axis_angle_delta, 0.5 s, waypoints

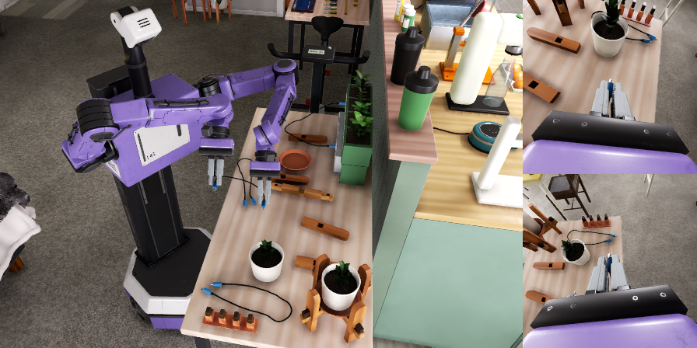R 444 -29 241, 50 -54 -68, -73 -69 1, 11. L 505 104 111, 49 -53 -69, -73 -68 0, 11. Base. Camera 1182 -538 1086, -54 50 -68, 69 72 -1

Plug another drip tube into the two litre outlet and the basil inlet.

right position: 12.0 -2.0 2.0; rotation: 0.02 -0.01 1.00 23.9; gripper: 0.0
left position: 5.7 1.4 8.2; rotation: -0.01 -0.01 1.00 23.9; gripper: 0.0
